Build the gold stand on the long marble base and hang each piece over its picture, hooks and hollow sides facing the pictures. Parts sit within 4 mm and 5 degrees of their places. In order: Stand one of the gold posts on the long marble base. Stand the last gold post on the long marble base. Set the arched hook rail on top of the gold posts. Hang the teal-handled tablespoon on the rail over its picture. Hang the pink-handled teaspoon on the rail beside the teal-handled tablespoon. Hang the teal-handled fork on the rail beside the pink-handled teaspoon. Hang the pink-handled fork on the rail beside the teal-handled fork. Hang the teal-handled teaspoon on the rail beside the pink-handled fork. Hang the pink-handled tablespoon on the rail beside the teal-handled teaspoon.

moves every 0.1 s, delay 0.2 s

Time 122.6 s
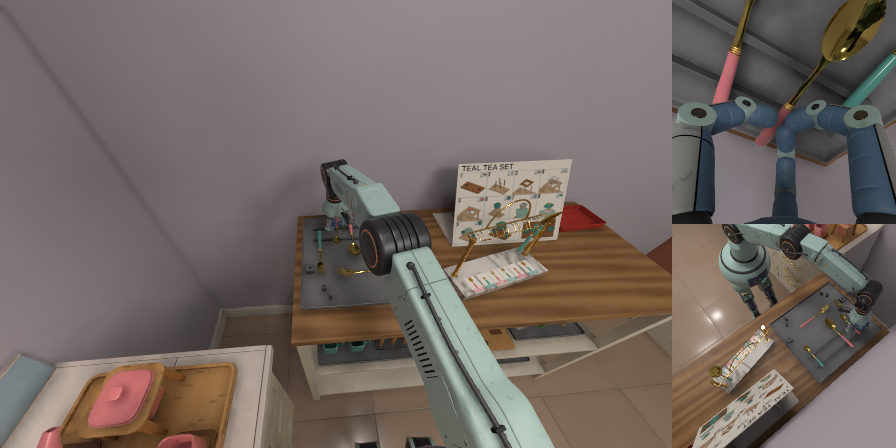C543 R500653409501599514400501498005t500486632i507505631m495505632e527579320 E497544

R524480462508522501500
R526479459511523503500
R528479459512522505500
R529481460512521508500
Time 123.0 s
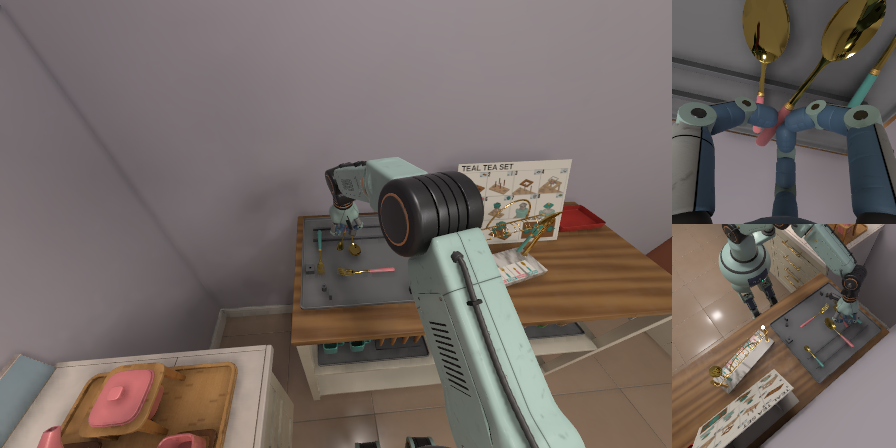C543 R510645395506597524404499528005t500486632i507505631m495505632e531551308 E497544

R529483463511521511500
R529484466511521513500
R530485469511520514500
R529486471510519515500
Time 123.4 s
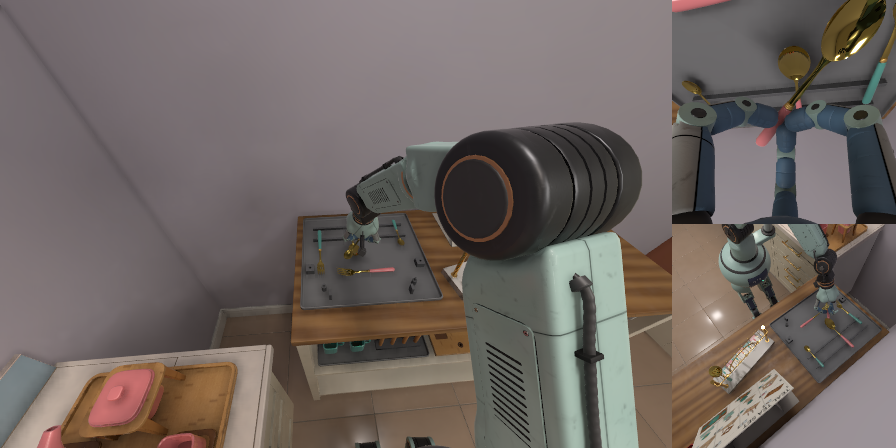C543 R522636379503591541420478555005t500486632i508505631m495505632e540528290 E497544

R528488473509518516500
R529489475509519517500
R530489477508519518500
R530490479507518518500
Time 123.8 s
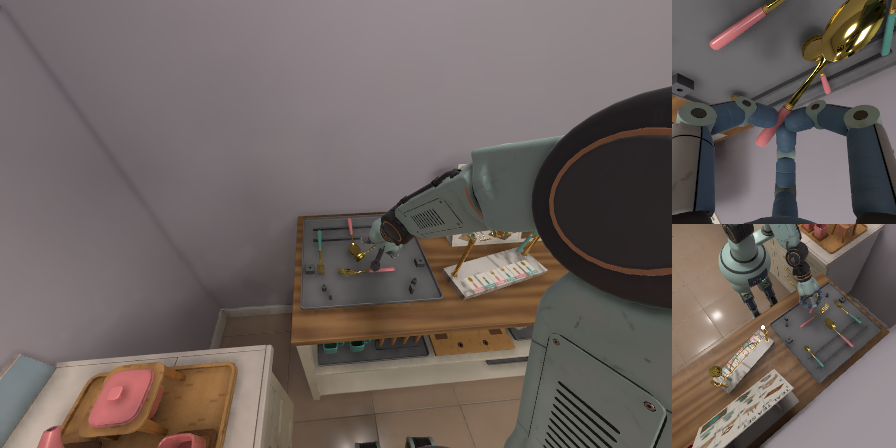C543 R535630367495583555446451569005t500486632i508505631m495505632e548517274 E497544

R531491481507518518500
R531491482506518519500
R532492484506518519500
R532493485506518519500
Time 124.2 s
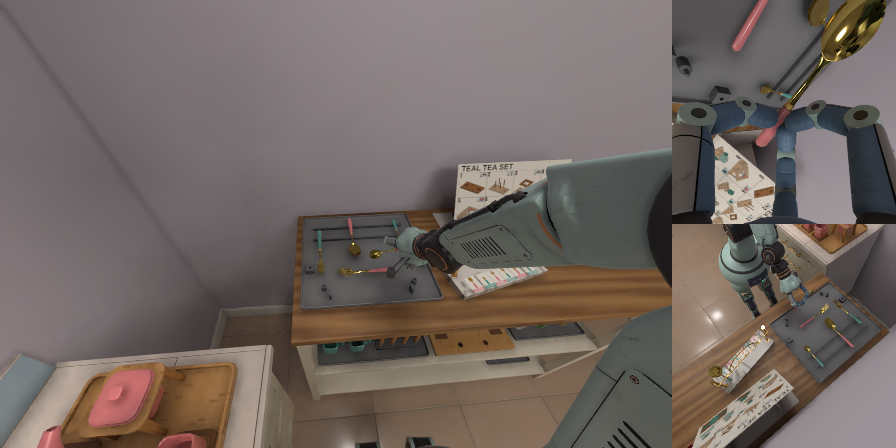C543 R548625358490574566484433572005t500486632i508505631m495505632e553513262 E497544

R533494487505517520500
R534495489505517520500
R536496491505517520500
R536497492505517520500
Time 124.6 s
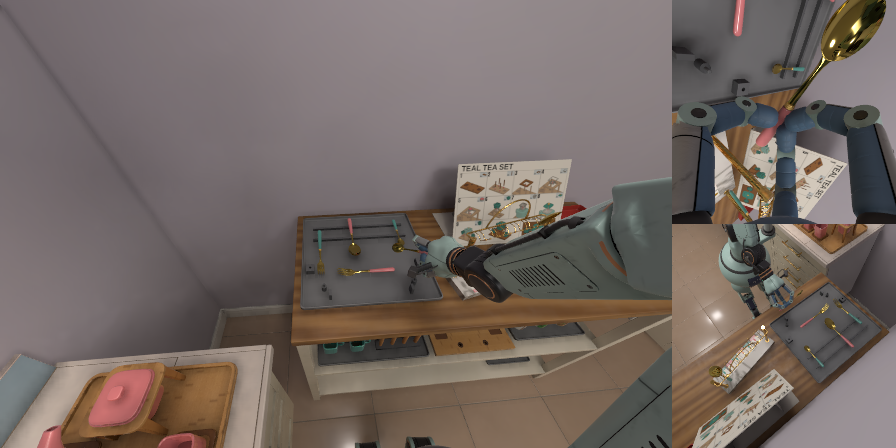C543 R562622352487565575523428566005t500486632i507505631m495505632e556511257 E497544

R537498494505517521500
R539499495505516521500
R542500497505515521500
R543501500505514522500
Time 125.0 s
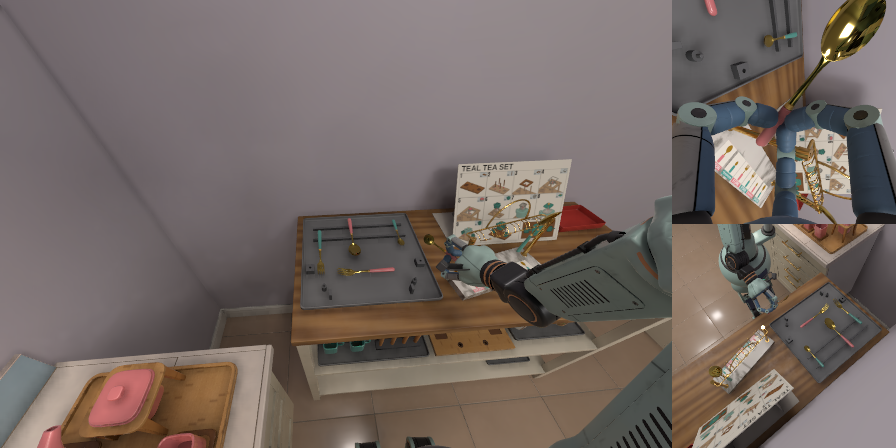C543 R578621349488555583560438550005t500486632i507505631m495505632e560512259 E497544

R546503503506513523500
R549505505507512523500
R551506508507510521500
R551507510508507520500
